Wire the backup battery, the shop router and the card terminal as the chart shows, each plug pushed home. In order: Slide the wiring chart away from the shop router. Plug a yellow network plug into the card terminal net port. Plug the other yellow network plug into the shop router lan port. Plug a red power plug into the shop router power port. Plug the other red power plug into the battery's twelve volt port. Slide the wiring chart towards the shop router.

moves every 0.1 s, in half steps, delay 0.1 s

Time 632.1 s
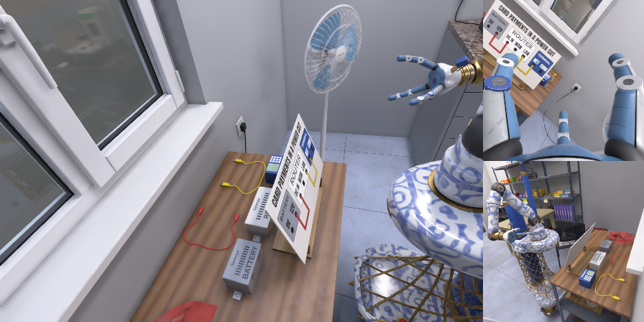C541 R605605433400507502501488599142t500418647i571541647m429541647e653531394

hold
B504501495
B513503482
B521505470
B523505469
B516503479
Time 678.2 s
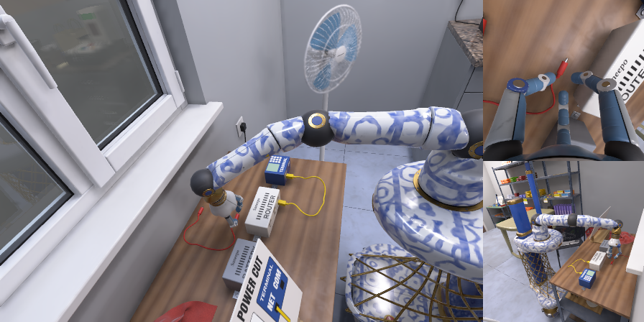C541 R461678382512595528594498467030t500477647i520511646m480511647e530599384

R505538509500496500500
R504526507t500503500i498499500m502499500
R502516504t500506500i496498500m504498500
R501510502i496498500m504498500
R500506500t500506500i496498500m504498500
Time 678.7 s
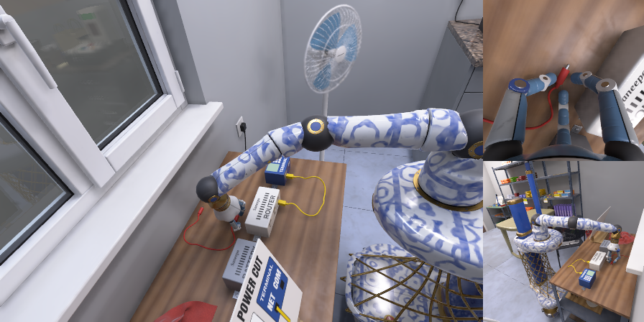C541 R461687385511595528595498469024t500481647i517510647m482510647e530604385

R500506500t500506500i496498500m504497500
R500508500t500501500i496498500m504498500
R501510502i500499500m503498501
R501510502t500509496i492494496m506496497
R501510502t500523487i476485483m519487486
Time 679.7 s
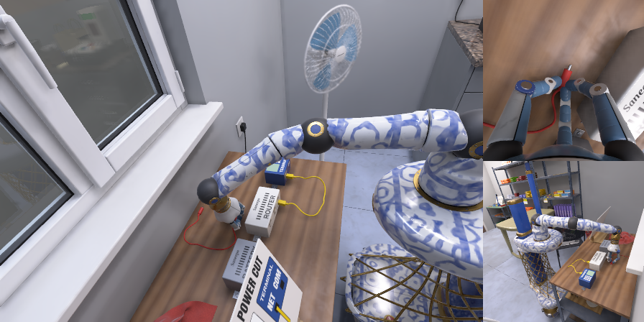C541 R461688385511595529595499469005t500488645i504509643m494508643e530605384

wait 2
R503504501
R503494501
R501472502498498501500
R499446503498498505500t500530479i472477470m528480472
R495418507498498514500t500525484i477480477m523482479
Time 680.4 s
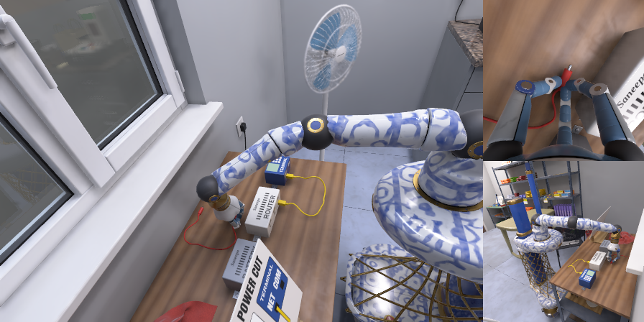C541 R461683385509596528595500470005t500488645i504509644m495507643e531600387

R488398511496498522500t500524486i479481480m521484482
R485378524494498528500t500525485i478480478m523483480
R484368533493496531500t500528481i474478473m526481475e549412564
R485364544494496528500t500531478i472477469m529479471e553424558
R486364555495498521500t500533476i470476466m530478468
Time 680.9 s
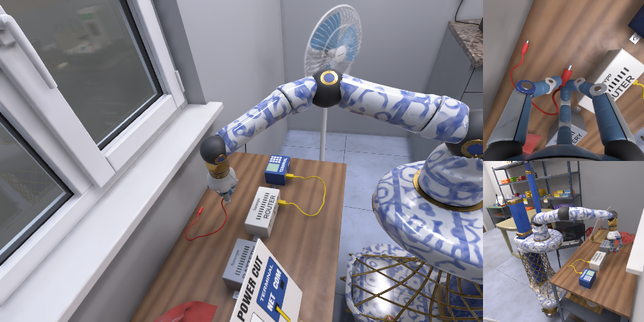C541 R457654390487596525594520472005t500488645i505509644m495508643e540581400

R487364557498498517500
R486364555498498514500t500532476
R487372552498498514500t500528481i475478473m526481475
R485384549497498515500t500525484i478480478m522482480
R486402541498498517500
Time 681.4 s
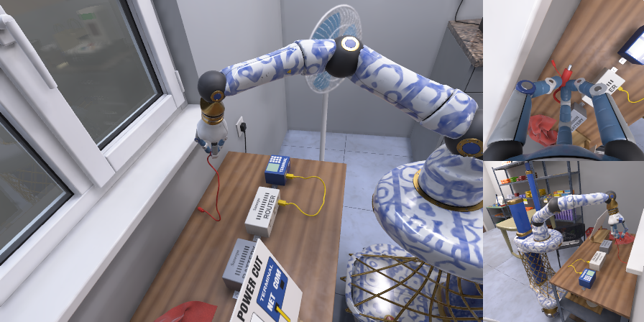C541 R453619405471593522590534473005t500489645i505510644m495508643e550565407

R488420533499498519500t500524486i479481480m521483482
R490434523499498519500t500527482i476479475m524481477
R492438515499498519500t500524485i479481480m521483482
R495436507501494520500
R498426501505488522500
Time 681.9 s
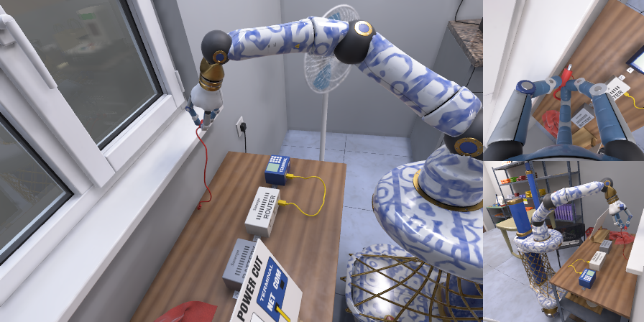C541 R450598411456588520584548475006t500488645i505510644m495508643e557558409

R503414494509480522500m521483481e543472518
R509404486513472525500t500525483i477480477m523482479
R517400477517468525500t500528481i474478473m526480475
R533404467518466522500t500531477i471476468m529479470
R544422459520464517500t500532476i470476466m530478468
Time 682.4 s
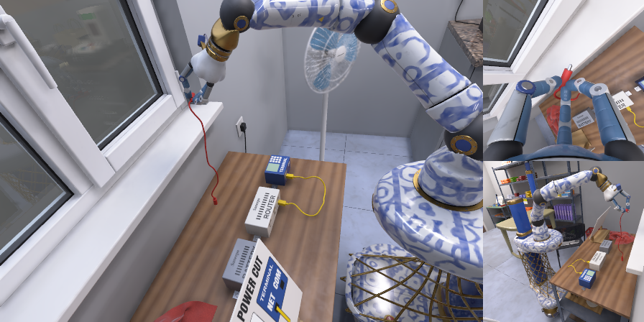C541 R453571406432572516573568504005t500489645i505510644m495508643e573547414

R553444454523464510500
R561464448525464505500
R568480444527464500500
R571488442527466495500e554490512
R571494442527466495500
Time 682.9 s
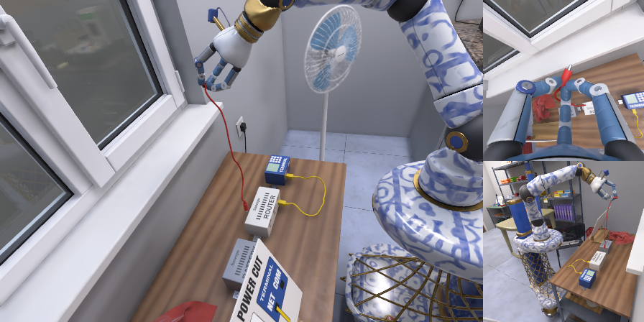C541 R468562394425566510564567539005t500489645i505510644m495508643e587541416

R567500442527466495500
R562510445527466495500t500531477
R554538447529468494500
R548570450529468494500
R547598451529470496500
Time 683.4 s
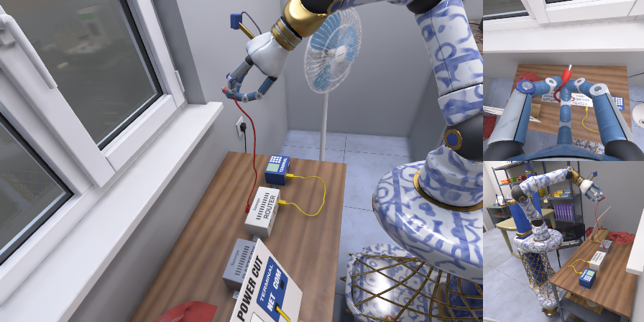C541 R484567379425566505549549572005t500489645i504510644m495508643e599540418

R544618455527474495500
R537626458519480493500
R531626464510486486500
R526622468501490472500
R525616466497494459500e436516498
